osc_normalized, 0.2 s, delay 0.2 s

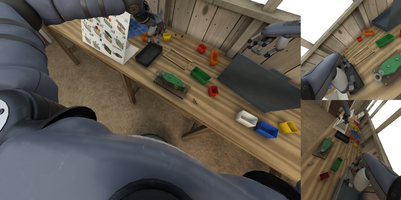R 582 -256 1145, 0 0 -100, 49 87 0, 4, tips 18 33 106, 18 59 108, 6 45 64, -10 42 57, -22 41 52. L 580 160 1092, 0 0 -100, -91 42 0, 16, tips 17 -25 107, 17 -69 107, 6 -43 74, -10 -40 66, -21 -39 59. Base. Head 20 66. Camera 107 20 1478, 38 14 -91, 33 -94 0

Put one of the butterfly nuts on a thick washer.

[-0.051, 0.199, -0.078, 0.009, 0.002, 0.224, 1.00, 0.000, 0.000, 0.000, 0.000, 0.000, 0.000, 0.000, 0.000, 0.000, 0.000, 0.000, 0.000, 0.000, 0.000, 0.000, 0.000, 0.000, 0.000, 0.000, 0.000, 0.000, 0.66, 0.000, 0.000, 0.000, 0.000, 0.000, 0.000, 0.000, 0.000, 0.000, 0.000, 0.000, 0.000, 0.000, 0.000, 0.000, 0.000, 0.000, 0.000, 0.000, 0.000]
